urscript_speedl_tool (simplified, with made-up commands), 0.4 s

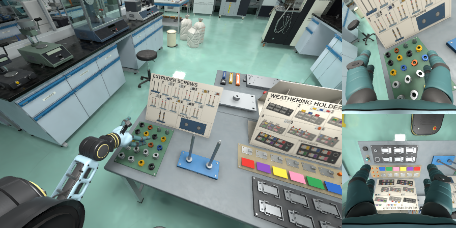R 502 255 73, 0 100 0, -95 0 32, 112, tips 19 -66 131, 19 66 131, -19 66 131, -19 -66 131. L -162 521 396, 36 56 74, 73 33 -60, 112, tips 19 66 131, 19 -66 131, -19 -66 131, -19 66 131. Base. Head 19 46. Camera 687, 0 72 70, 100 0 0

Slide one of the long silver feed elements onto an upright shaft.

right: speedl(in_tool([0.000, 0.000, 0.000, 0.00, 0.00, 0.00]), a=5)
right: rq_move(0)
right: set_thumb([0.000, 0.000, 0.000])
right: set_index([0.000, 0.000, 0.000])
right: set_middle([0.000, 0.000, 0.000])
right: set_ring([0.000, 0.000, 0.000])
left: speedl(in_tool([-0.109, -0.001, -0.086, -0.23, -0.31, -0.59]), a=5)
left: rq_move(0)
left: set_thumb([0.000, 0.000, 0.000])
left: set_index([0.000, 0.000, 0.000])
left: set_middle([0.000, 0.000, 0.000])
left: set_ring([0.000, 0.000, 0.000])
set_base([0.000, 0.000, 0.000])
set_head([0.00, 0.00])
